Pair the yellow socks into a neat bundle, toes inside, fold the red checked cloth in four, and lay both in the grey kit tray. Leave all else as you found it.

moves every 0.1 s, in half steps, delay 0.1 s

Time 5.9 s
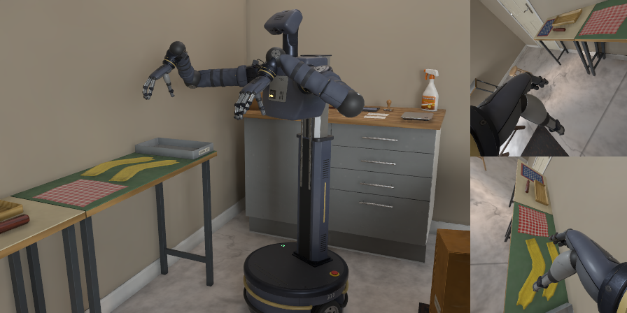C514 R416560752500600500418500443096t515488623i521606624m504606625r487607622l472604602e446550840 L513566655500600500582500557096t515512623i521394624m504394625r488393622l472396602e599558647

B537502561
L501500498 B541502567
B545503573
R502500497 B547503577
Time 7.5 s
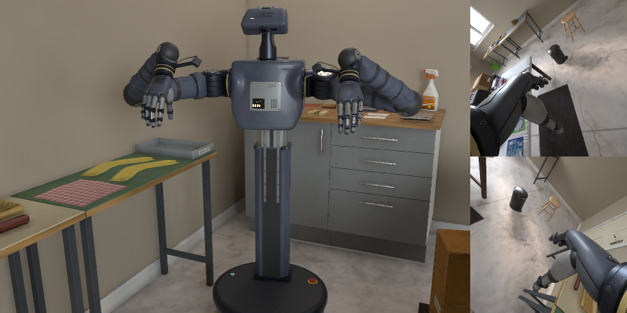C514 R444560599500600500479500402096t515488623i521606624m504606625r487607622l472604602e406550682 L580567595500600500521500598096t515512623i521394624m504394625r487393622l472396602e649558649

B501501500
B501501493
B503501487
B505501480
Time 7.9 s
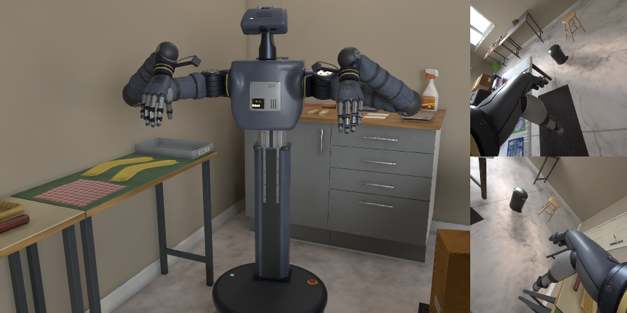C514 R442560600500600500478500402096t515488623i521606624m504606625r487607622l472604602e405550680 L579566594500600500522500598096t515512623i521394624m504394625r488393622l472396602e648558647

R497502498 L497502498 B507501473
L496502500 B508501466
B509501460
L497498501 B510500454
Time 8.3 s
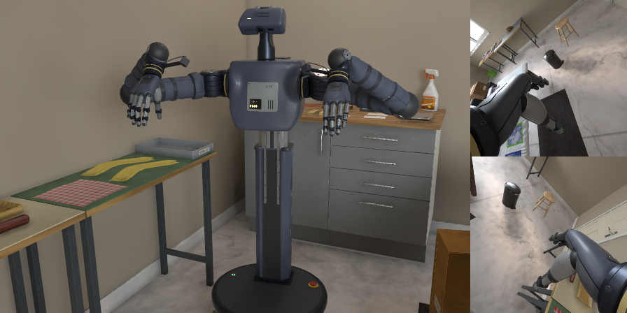C514 R429560606500600500469500405096t515488623i521606624m504606625r487607622l472604602e400550691 L564567586500600500531500595096t515512623i521394624m504394625r487393622l472396602e638558632

B511500449
B513500444
R497502501 B514500439
B515500433
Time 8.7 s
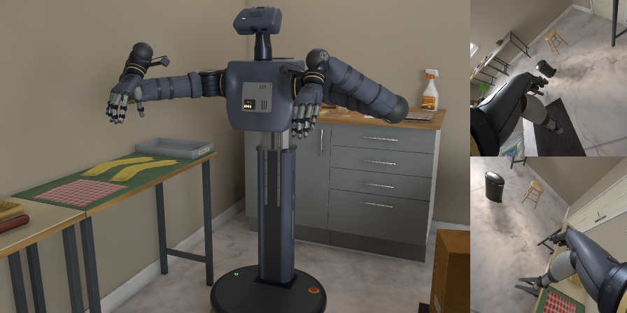C514 R412560617500600500456500410096t515488623i521606624m504606625r487607622l472604602e395550702 L543567579500600500544500590096t515512623i521394624m504394625r487393622l472396602e625558617

B516500429
B517499425
L497500501 B517499420
R499500502 B518499417
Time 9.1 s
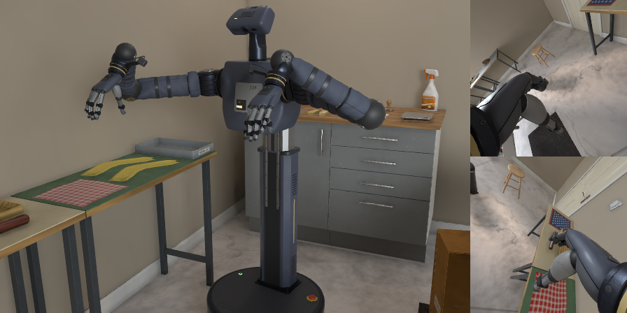C514 R387560641500600500436500423096t515488623i521606624m504606625r487607622l472604602e391550731 L505567574500600500564500577096t515512623i521394624m504394625r487393622l472396602e591558589

B519499416
B520499413
B520499411
B520498409
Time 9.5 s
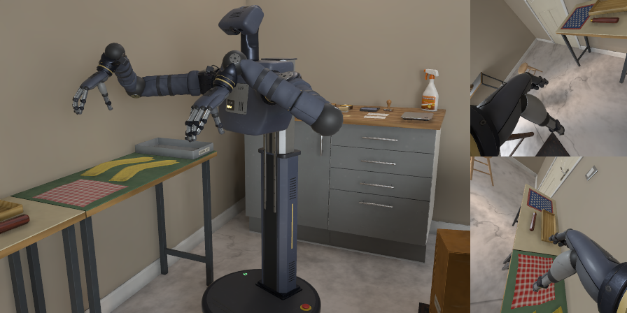C514 R369560668500600500421500438096t515488623i521606624m504606625r487607622l472604602e391550751 L471567576500600500578500562096t515512623i521394624m504394625r487393622l472396602e563558576

B520498409
B520498410
B520498411
R502498501 B520498411
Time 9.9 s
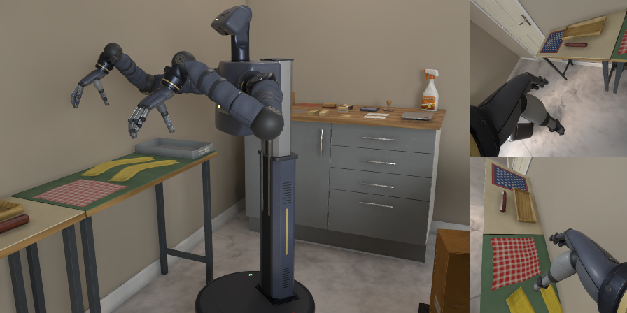C514 R356560705500600500408500461096t515488623i521606624m504606625r487607622l472604602e400550779 L431567590500600500592500539096t515512623i521394624m504394625r487393622l472396602e520558565

B520498413
B520498416
B519498418
B518498421
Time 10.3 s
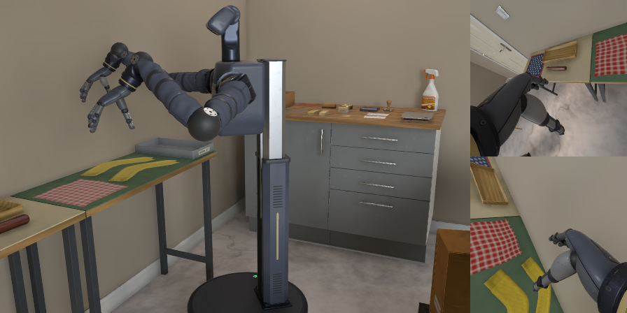C514 R353560742500600500401500485096t515488623i521606624m504606625r487607622l472604602e414550803 L397567612500600500599500515096t515512623i521394624m504394625r488393622l472396602e476558566

B518498425
B517498429
B516499433
B514499438
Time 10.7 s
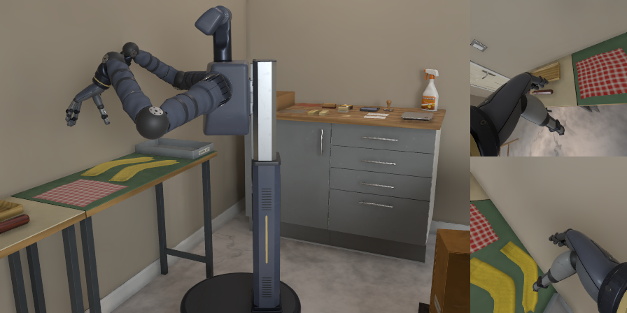C514 R359560775500600500400500507096t515488623i521606624m504606625r487607622l472604602e432550822 L372567639500600500600500493096t515512623i521394624m504394625r488393622l472396602e438558576

R501500498 B513499443
L504498498 B512499447
B512499453
R498498499 B510499458
